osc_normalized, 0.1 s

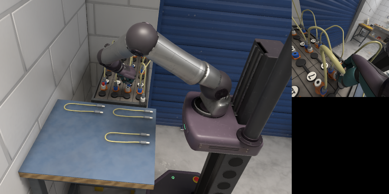R 420 -278 82, 8 -29 -95, -94 -33 2, 2, tips 15 35 124, 16 59 125, 6 45 63, -10 43 55, -22 42 51. Base. Camera 332 763 792, -2 -79 -61, -100 -5 9

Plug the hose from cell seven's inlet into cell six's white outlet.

[0.000, 0.000, 0.000, 0.000, 0.000, 0.000, 1.00, 0.000, 0.000, 0.000, 0.000, 0.000, 0.000, 0.000, 0.000, 0.000, 0.000, 0.000, 0.000, 0.000, 0.000, 0.000, 0.000, 0.000, 0.000]
